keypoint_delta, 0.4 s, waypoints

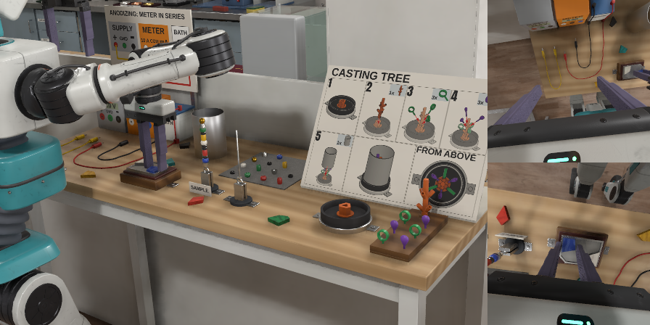R -257 607 1642, -1 100 0, -81 0 59, 35. L -489 359 1905, 0 100 0, 81 0 -58, 128. Base. Camera 658, -2 35 94, 100 6 0

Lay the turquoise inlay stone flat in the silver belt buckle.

R502485513514500489485500513
